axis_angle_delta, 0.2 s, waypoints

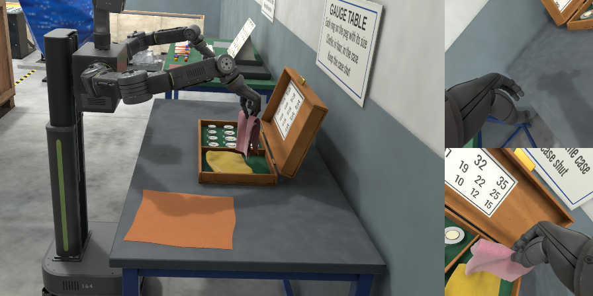R 616 -359 197, 7 -1 -100, 100 -7 7, 0, tips 10 29 105, 19 41 105, 5 42 106, -8 36 47, -18 35 43. L 497 400 163, 1 0 -100, -98 17 -1, 29, tips 13 -19 104, 20 -60 105, 5 -60 105, -8 -34 56, -18 -33 50. Base. Camera 413 -1858 703, 7 92 -39, 100 -5 7

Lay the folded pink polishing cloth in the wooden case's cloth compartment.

right position: 1.2 -2.5 -0.1; rotation: -0.04 -0.24 -0.97 3.5; thumb: 0.6 3.2 -1.5; index: -0.3 -1.3 -0.7; middle: -0.2 -1.4 -0.9; ring: 0.0 0.0 0.0; little: 0.0 0.0 0.0
left position: 0.0 0.0 0.0; rotation: -0.97 0.25 0.01 0.1; gripper: 2.9; thumb: 0.0 0.1 0.0; index: 0.0 0.0 0.0; middle: 0.0 -0.1 0.0; ring: 0.0 0.0 0.0; little: 0.0 0.0 -0.1
base: 0.0 0.0 0.0
